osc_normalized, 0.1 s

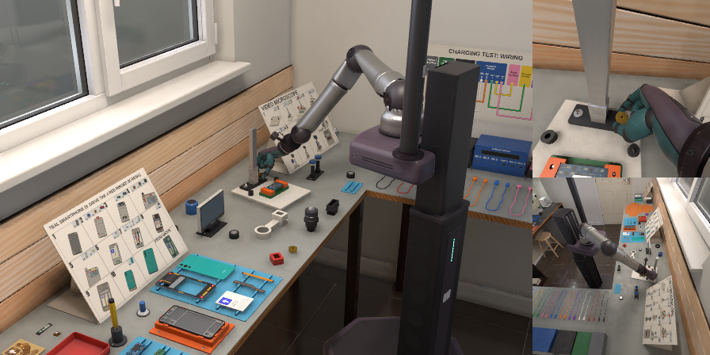R 645 33 42, 6 43 -90, 99 -12 1, 9, tips 14 30 124, 15 62 125, 7 45 63, -10 43 56, -22 42 51. Base. Camera -904 1639 1053, 62 -66 -42, -73 -68 -1

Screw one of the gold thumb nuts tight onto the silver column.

[0.000, 0.000, 0.000, 0.000, 0.000, 0.000, 1.00, -0.025, -0.094, 0.031, -0.019, 0.087, 0.037, 0.000, 0.000, 0.000, 0.000, 0.000, 0.000, 0.000, 0.000, 0.000, 0.000, 0.000, 0.000]
